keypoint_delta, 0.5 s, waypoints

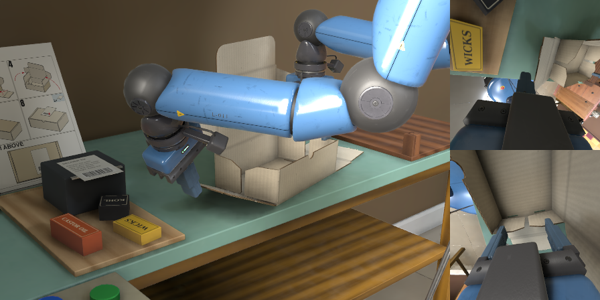R 183 383 1291, 1 100 0, -79 1 62, 81. L -57 387 963, 23 86 46, 57 -50 65, 0. Base. Camera 466, 0 32 95, 100 0 0

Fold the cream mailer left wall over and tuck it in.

R503510499503500497496500502 L509523518501500500501500500 B500500500
